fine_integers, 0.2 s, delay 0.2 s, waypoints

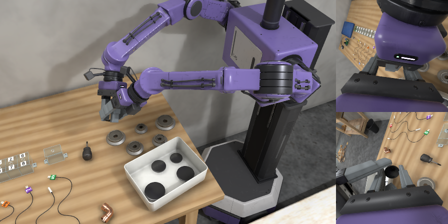R 683 97 211, 32 63 -71, 54 -74 -41, 39. L 673 95 226, 63 -28 -73, -78 -26 -57, 64. Camera 739 834 958, -24 -66 -71, -94 33 0
68302,9666,21100,-24001,-5971,-6594,3862,67307,9529,22579,-20944,17692,-10409,6362

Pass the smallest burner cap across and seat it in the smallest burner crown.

66426,6610,17512,-24855,-7921,-5599,2879,63924,11890,26130,-21034,17706,-10483,6362
